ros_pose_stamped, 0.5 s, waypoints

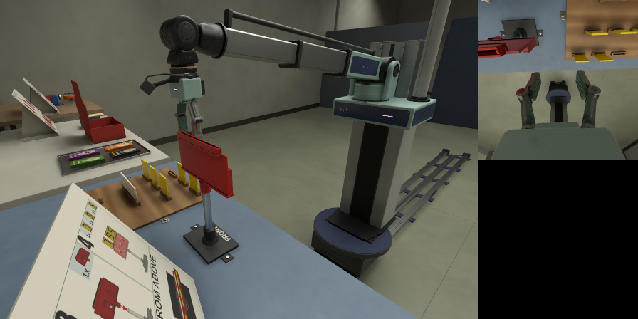R 995 -30 239, 0 0 -100, 0 -100 0, 64. Camera 1286 540 419, -57 -72 -39, -78 63 -3
pose: {position: {x: 0.9954, y: -0.0302, z: 0.2394}, orientation: {x: 1.000, y: 0.002, z: 0.000, w: 0.001}}
gripper: {position: 0.0639}

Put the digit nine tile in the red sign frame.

pose: {position: {x: 1.0281, y: -0.2174, z: 0.1489}, orientation: {x: 1.000, y: 0.002, z: 0.000, w: 0.001}}
